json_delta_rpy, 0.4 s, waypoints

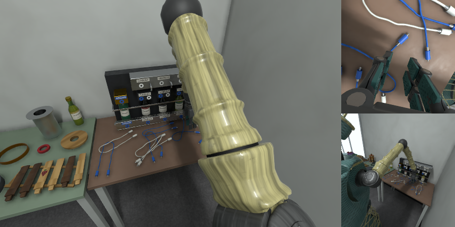R 592 -672 95, -7 -5 -100, -92 38 5, 34. Base. Head -42 37. Camera 115 -59 762, 59 -53 -60, -67 -74 0

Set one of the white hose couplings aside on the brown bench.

{"arm": {"position": {"x": -33.3, "y": -24.9, "z": 2.6}, "rotation": {"roll": -0.8, "pitch": -0.8, "yaw": -35.3}}, "head": {"pan": 0.2, "tilt": 0.0}}
